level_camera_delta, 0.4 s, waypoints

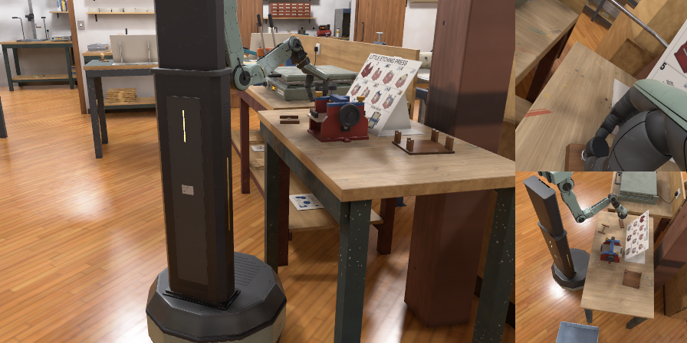R 267 354 2081, -1 100 1, 100 1 1, 13, tips 20 33 148, 21 79 150, 8 52 84, -13 48 74. Base. Camera 1300, 0 32 95, 100 0 0

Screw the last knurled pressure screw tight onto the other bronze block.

R503434491500499500487t501510498i500491497m500500493r500501495
